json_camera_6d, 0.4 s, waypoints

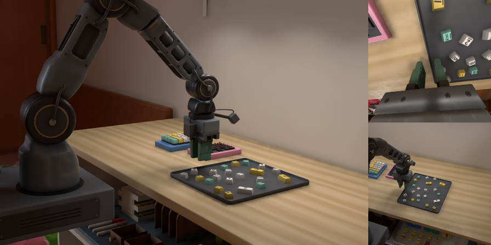R 45 87 1336, -1 98 21, 57 18 -80, 23. Base. Camera 407, 2 -98 -21
{"arm": {"position": [0.045, 0.087, 1.336], "rotation": [0.822, -0.110, 0.559, 0.569, 0.180, -0.802], "gripper": 0.023}, "base": [0.000, 0.000, 0.000]}

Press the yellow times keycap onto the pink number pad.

{"arm": {"position": [0.048, 0.078, 1.326], "rotation": [0.891, -0.084, 0.446, 0.453, 0.193, -0.870], "gripper": 0.023}, "base": [0.000, 0.000, 0.000]}
